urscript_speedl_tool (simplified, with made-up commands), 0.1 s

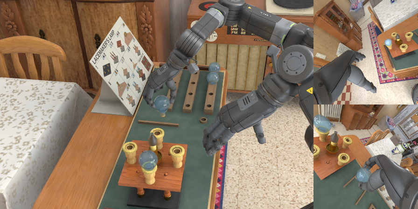R -27 744 972, 0 100 1, -98 1 -21, 48, tips 15 14 125, 24 77 125, 6 77 126, -10 43 56, -22 42 50. L 139 562 580, 0 100 0, 100 0 4, 96, tips 15 12 123, 21 -106 124, 4 -106 125, -13 -107 122, -28 -104 102. Base. Camera 994, -4 61 79, 100 6 0

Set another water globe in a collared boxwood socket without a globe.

right: speedl(in_tool([0.160, 0.168, -0.063, -0.02, 0.03, -0.11]), a=5)
right: rq_move(166)
right: set_thumb([0.000, 0.000, 0.000])
right: set_index([0.000, 0.000, 0.000])
right: set_middle([0.000, 0.000, 0.000])
right: set_ring([0.000, 0.000, 0.000])
right: set_little([0.000, 0.000, 0.000])
left: speedl(in_tool([-0.005, 0.000, 0.001, 0.00, 0.00, 0.00]), a=5)
left: rq_move(0)
left: set_thumb([0.000, 0.000, 0.000])
left: set_index([0.000, 0.000, 0.000])
left: set_middle([0.000, 0.000, 0.000])
left: set_ring([0.000, 0.000, 0.000])
left: set_little([0.000, 0.000, 0.000])
set_base([0.000, 0.000, 0.00])
